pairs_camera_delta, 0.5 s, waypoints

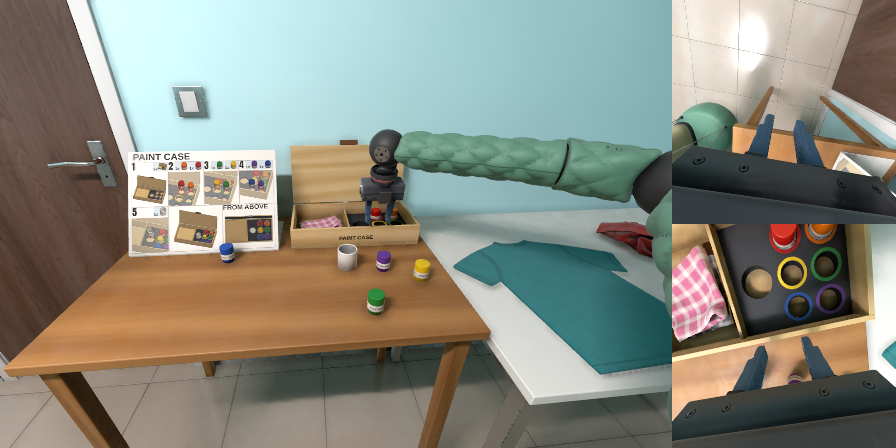R 120 -18 791, -2 79 61, 100 -4 8, 48. L -712 53 510, -1 89 45, -5 -45 89, 29. Base. Camera 1244, 0 -89 -45

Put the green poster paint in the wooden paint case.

R: position x=-15 y=+62 z=-109 rotation rx=-0.6 ry=-0.1 rz=+0.3 grip=+4 | L: position x=+0 y=+0 z=+0 | base forward=+0 left=+0 turn_left=+0.0
